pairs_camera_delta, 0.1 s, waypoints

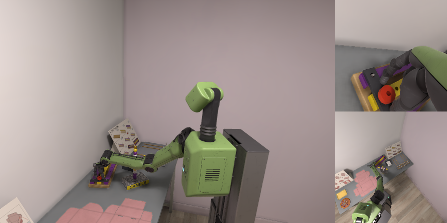R -465 446 1388, -7 96 26, -62 -25 74, 12, tips -3 27 125, 33 63 125, 7 44 71, -10 41 64. Base. Camera 895, 6 -96 -26

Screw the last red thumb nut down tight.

rotation rx=-0.2 ry=+0.4 rz=+1.0 grip=-9 thumb thumb_x=+4 thumb_y=+8 thumb_z=-1 index index_x=-3 index_y=-7 index_z=-1 middle middle_x=+0 middle_y=+0 middle_z=-1 ring ring_x=+0 ring_y=+0 ring_z=+0 | base forward=+0 left=+0 turn_left=+0.0
